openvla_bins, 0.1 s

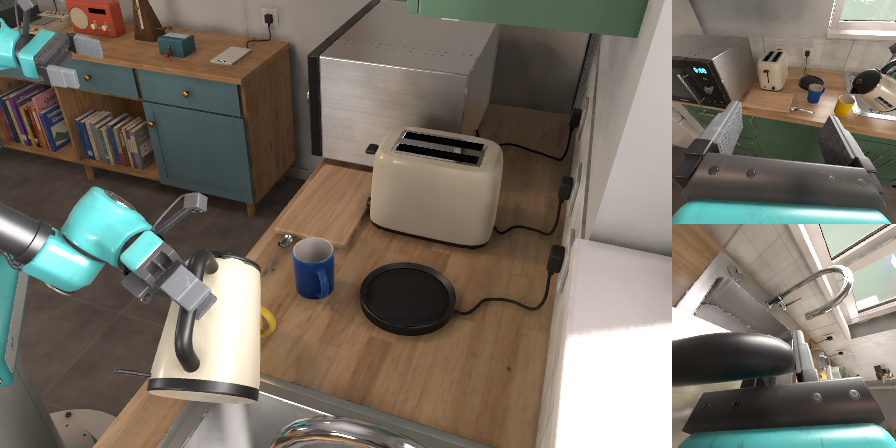R -181 99 760, 78 54 -32, -6 -43 -90, 23. L -493 -314 1131, 98 20 -3, -17 74 -65, 94. Camera 787, -1 -80 -60

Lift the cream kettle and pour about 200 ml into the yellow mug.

127 128 128 126 127 128 0 128 128 128 128 128 128 255
